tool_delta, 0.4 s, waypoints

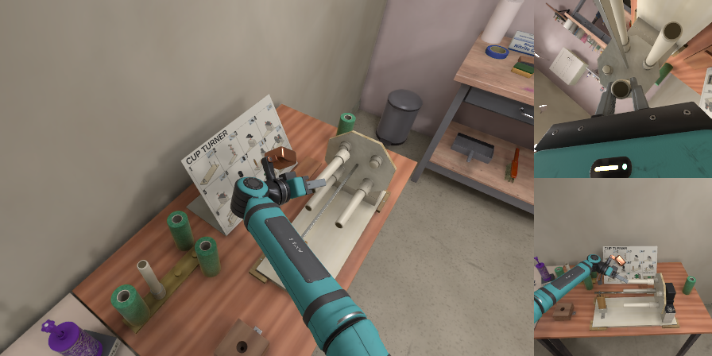R 151 698 584, 82 32 48, -52 77 37, 26. Base. Camera 948, 1 76 65, 100 -2 0

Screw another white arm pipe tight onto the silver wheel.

R505500493500500500475 B500500500
